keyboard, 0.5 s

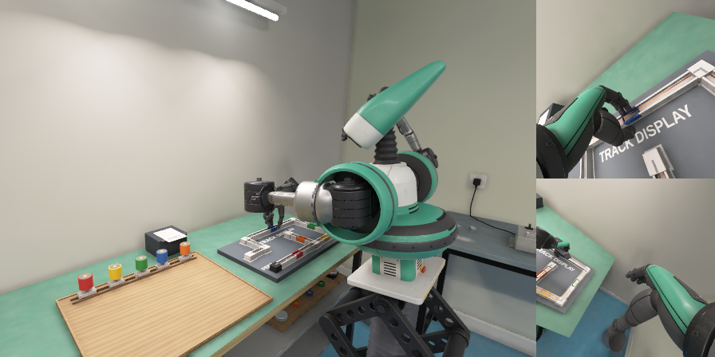R 394 85 1295, 0 100 -1, -75 0 66, 96, tips 15 -12 123, 21 106 124, 4 106 125, -13 107 122, -28 104 102. L 43 472 1218, 0 100 -1, 76 -1 -65, 29, tips 15 -25 124, 24 -69 126, 6 -69 126, -10 -41 65, -22 -40 58. Base. Camera 1351, 1 21 98, 100 -3 0

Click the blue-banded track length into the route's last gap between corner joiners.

L> d5 f17 s5 ring 0 1 0 little 1 0 2
